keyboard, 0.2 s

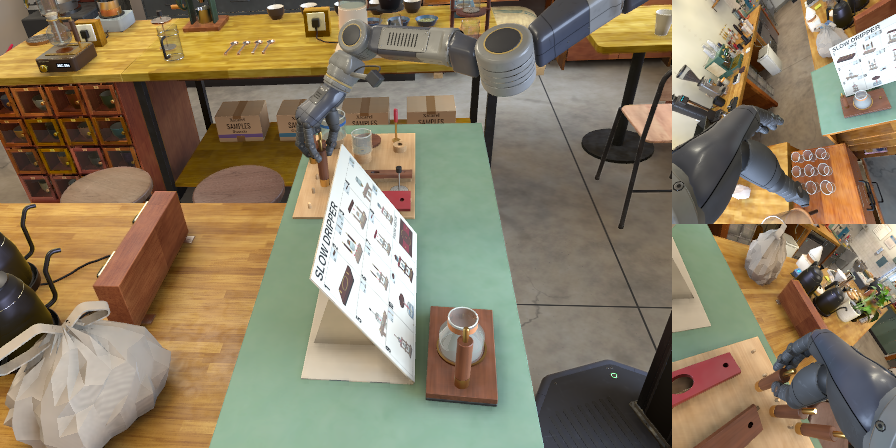R -78 586 1043, -1 100 0, -88 -1 -47, 13, tips 15 31 124, 24 58 126, 6 60 125, -10 40 59, -21 40 53. L 382 264 394, 0 100 0, 97 0 24, 96, tips 15 12 123, 21 -106 124, 4 -106 125, -13 -107 122, -28 -104 102. Base. Camera 1613, -5 60 80, 100 8 0

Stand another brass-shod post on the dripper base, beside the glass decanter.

R> d3 r36 s3 x13 thumb 0 1 0 index -1 -2 0 little 0 1 -1
